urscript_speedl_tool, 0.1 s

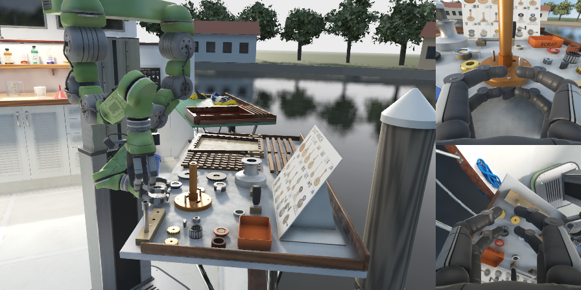R -197 360 851, 0 100 0, -48 0 88, 17, tips 18 -16 147, 18 17 147, -18 17 147, -18 -17 147. L -161 510 1131, 98 12 -17, -18 1 -98, 9, tips 18 16 129, 18 -9 128, -18 -15 130, -18 18 131. Base. Camera 549, 1 28 96, 100 -2 0

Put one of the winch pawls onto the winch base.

speedl(in_tool([0.000, 0.000, 0.000, 0.00, 0.00, 0.00]), a=5) # right
rq_move(221) # right
set_thumb([0.000, 0.000, 0.000]) # right
set_index([0.000, 0.000, 0.000]) # right
set_middle([0.000, 0.000, 0.000]) # right
set_ring([0.000, 0.000, 0.000]) # right
speedl(in_tool([-0.034, -0.007, 0.007, 0.01, 0.11, 0.04]), a=5) # left
rq_move(237) # left
set_thumb([0.000, 0.000, 0.000]) # left
set_index([0.000, 0.000, 0.000]) # left
set_middle([0.000, 0.000, 0.000]) # left
set_ring([0.000, 0.000, 0.000]) # left
set_base([0.000, 0.000, 0.00])
